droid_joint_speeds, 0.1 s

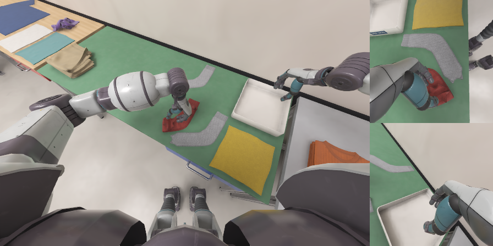R joints 22 94 -31 122 56 -42 47, 535 -480 1026, 1 0 -100, 100 1 1, 55, tips 21 20 153, 30 96 155, 6 96 154. L joints 63 34 -77 116 59 -94 -7, 458 61 896, -6 58 -81, -9 81 58, 44, tips 21 -26 153, 30 -90 155, 6 -91 155. Torso joints 554. Base. Head 0 63. Camera 110 0 1514, 45 0 -89, 0 -100 0

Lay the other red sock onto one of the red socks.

[0.00, 0.00, 0.00, 0.00, 0.00, 0.00, 0.00, 0.53, 0.000, 0.000, 0.000, 0.000, 0.000, 0.000, 0.000, 0.000, 0.000, -0.17, 0.28, 0.25, 0.19, 0.13, 0.49, -0.18, 0.63, 0.000, 0.000, 0.000, 0.000, 0.000, 0.000, 0.000, 0.000, 0.000, 0.000, 0.000, 0.000, 0.00, 0.00, 0.00]
